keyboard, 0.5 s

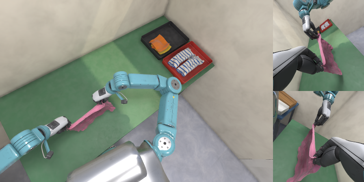R -87 822 278, 0 100 0, -98 0 -22, 0, tips 14 37 125, 21 50 126, 4 50 126. L -249 823 136, 2 100 2, -52 3 -86, 0, tips 15 -42 125, 21 -56 125, 4 -45 124. Base. Camera 1939, 12 91 39, 99 -13 0

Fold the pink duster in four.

R> a14 f52 w15 k3 l3 L> a14 f51 w16 k3 l2
